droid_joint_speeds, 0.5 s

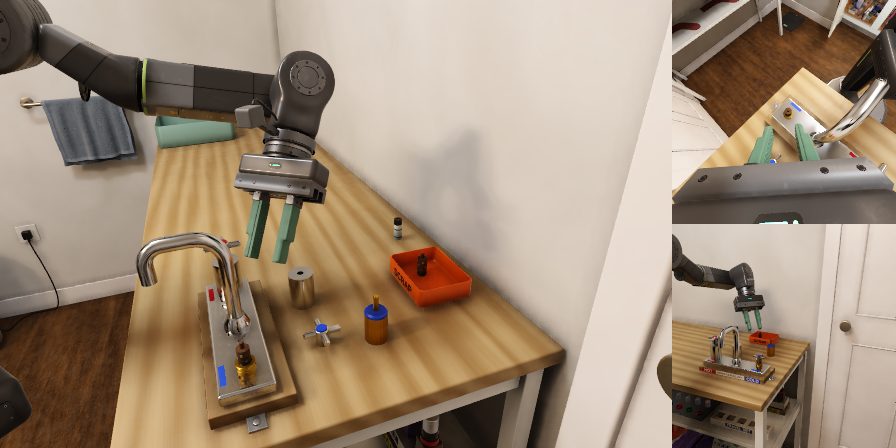R joints 43 50 51 -28 101 -51, 370 -502 999, -58 -9 -81, -14 99 -1, 30. Torso joints 378. Camera 22 -834 1262, 76 49 -44, 52 -85 -5

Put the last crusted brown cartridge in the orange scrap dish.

[0.21, 0.06, 0.19, 0.19, -0.09, 0.44, 0.72, 0.000]
